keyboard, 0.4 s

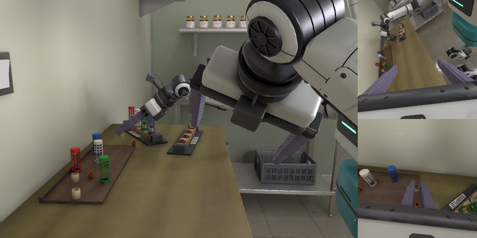R -198 277 1052, -80 59 10, 12 0 99, 17. L 92 137 481, -1 62 78, 90 35 -26, 128. Base. Camera 1196, 0 22 98, 100 0 0

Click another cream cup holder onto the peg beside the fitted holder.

R> d74 r30 w35 e5 x17
